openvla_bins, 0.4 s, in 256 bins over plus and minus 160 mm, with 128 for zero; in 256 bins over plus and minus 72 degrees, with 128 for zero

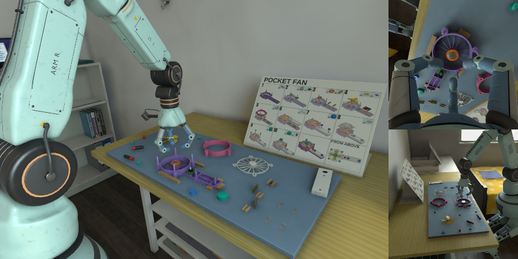R -68 64 808, 6 93 37, 68 -31 66, 41, tips 0 -29 133, 24 14 133, -25 14 133. Base. Camera 441, -6 -93 -37

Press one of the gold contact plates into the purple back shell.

128 128 128 128 128 128 249 128 89 137 160 146 137 96 146 138 128 128 128
